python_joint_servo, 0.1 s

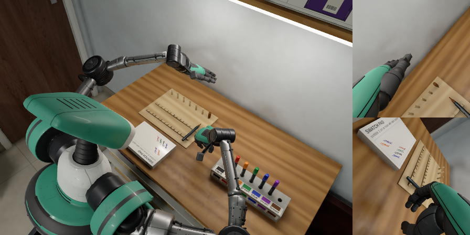R joints 111 65 -80 114 104 -66 -44, 529 -163 89, 26 -10 -96, 7 99 -9, 25, tips 15 27 124, 24 67 125, 7 67 126, -10 40 66, -21 39 59. L joints 127 22 -80 79 77 -84 45, 643 15 231, 0 1 -100, -98 22 0, 28, tips 56 -104 74, 26 -140 101, 4 -153 102, -18 -145 98, -40 -123 85. Torso joints 104. Base. Camera -3 -497 970, 48 46 -75, 71 -71 2
right.servo_j([1.933, 1.128, -1.401, 1.983, 1.820, -1.157, -0.762])
right.gripper.move(0.025)
right.move_thumb(0.015, 0.027, 0.124)
right.move_index(0.024, 0.067, 0.125)
right.move_middle(0.007, 0.067, 0.126)
right.move_ring(-0.010, 0.040, 0.066)
right.move_little(-0.021, 0.039, 0.059)
left.servo_j([2.212, 0.383, -1.389, 1.373, 1.337, -1.466, 0.778])
left.gripper.move(0.028)
left.move_thumb(0.056, -0.104, 0.074)
left.move_index(0.026, -0.140, 0.101)
left.move_middle(0.004, -0.153, 0.102)
left.move_ring(-0.018, -0.145, 0.098)
left.move_little(-0.040, -0.123, 0.085)
torso.move(0.104)
base.move(0.000, 0.000, 0.000)

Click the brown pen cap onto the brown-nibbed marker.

right.servo_j([1.922, 0.832, -1.420, 1.679, 1.937, -1.273, -0.721])
right.gripper.move(0.026)
right.move_thumb(0.015, 0.026, 0.124)
left.servo_j([2.209, 0.384, -1.390, 1.375, 1.337, -1.464, 0.779])
left.move_index(0.027, -0.143, 0.097)
left.move_middle(0.004, -0.154, 0.102)
left.move_little(-0.040, -0.122, 0.086)
